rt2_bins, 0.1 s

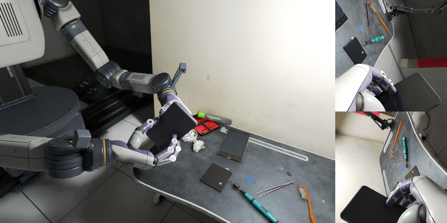R 709 74 394, 9 98 18, 84 2 -54, 50, tips 16 13 124, 21 69 124, 4 86 126, -13 85 122, -27 78 109. L 704 112 396, 26 -95 19, -84 -12 53, 49, tips 17 -16 125, 21 -71 124, 3 -88 126, -13 -86 122, -27 -78 109. Camera 931 -235 692, -48 70 -53, 82 57 0

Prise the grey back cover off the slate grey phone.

0 128 126 128 128 128 128 163 128 128 128 128 128 128 128 128 128 128 128 128 128 128 128 128 129 128 128 128 128 165 128 128 128 128 128 128 128 128 128 128 128 128 128 128 128
